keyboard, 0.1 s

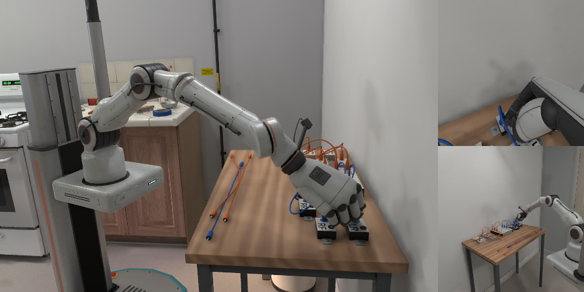R 303 439 835, 43 84 33, 58 2 -81, 0, tips 24 59 175, 24 75 177, 9 63 92, -14 59 83, -31 58 74. Base. Camera 1347, -2 28 96, 100 6 0

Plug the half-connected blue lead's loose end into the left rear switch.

> z2 thumb 0 -4 1 index -1 4 1 middle 0 -1 4 ring 0 -1 3 little 1 -2 1
